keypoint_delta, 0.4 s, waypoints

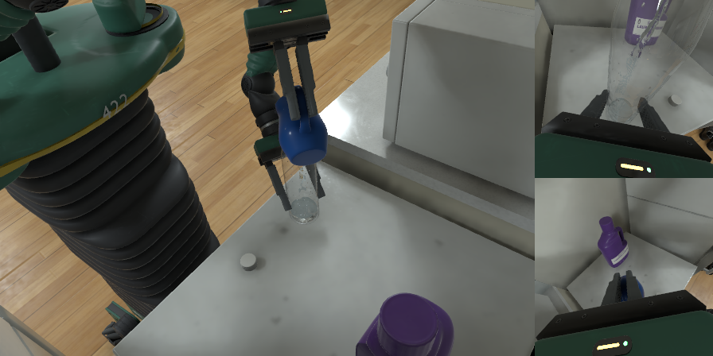R 3 348 466, 10 71 -70, -99 -1 -16, 13. L -12 640 555, 28 61 -74, -93 0 -36, 63. Camera 695, -10 71 69, 99 14 0

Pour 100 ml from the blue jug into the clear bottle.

R499500508490492490514492494 L500500500508500504490499496
